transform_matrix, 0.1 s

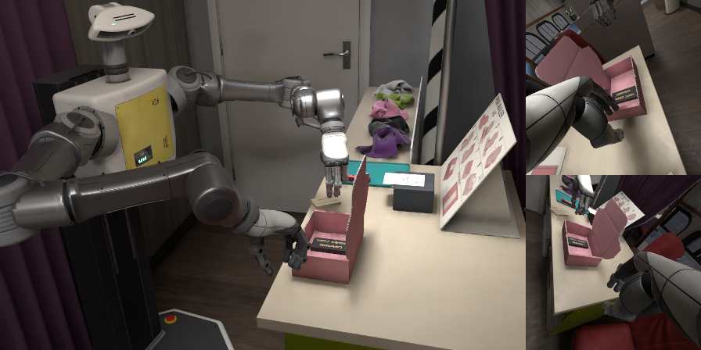R 646 -315 1020, 5 8 -100, 56 82 9, 28, tips 15 29 134, 25 72 135, 7 73 135, -11 73 131. L 605 133 965, 1 1 -100, -46 89 0, 36, tips 14 -25 134, 25 -77 135, 7 -77 135, -11 -45 69. Base. Camera 995 -1056 1581, -41 81 -41, 91 42 -7
right matrix: -0.825 0.563 0.050 0.646 0.565 0.821 0.078 -0.315 0.003 0.093 -0.996 1.020; gripper: 0.028; thumb: 0.015 0.029 0.134; index: 0.025 0.072 0.135; middle: 0.007 0.073 0.135; ring: -0.011 0.073 0.131
left matrix: -0.890 -0.456 0.005 0.605 -0.456 0.890 0.005 0.133 -0.007 0.002 -1.000 0.965; gripper: 0.036; thumb: 0.014 -0.025 0.134; index: 0.025 -0.077 0.135; middle: 0.007 -0.077 0.135; ring: -0.011 -0.045 0.069
base: 0.000 0.000 0.000

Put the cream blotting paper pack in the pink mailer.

right matrix: -0.825 0.563 0.050 0.646 0.565 0.822 0.077 -0.314 0.002 0.092 -0.996 1.020; thumb: 0.015 0.028 0.134
left matrix: -0.890 -0.455 0.003 0.605 -0.455 0.890 0.006 0.134 -0.006 0.004 -1.000 0.965; gripper: 0.039; thumb: 0.014 -0.021 0.134; index: 0.025 -0.081 0.136; middle: 0.007 -0.074 0.134; ring: -0.011 -0.044 0.072
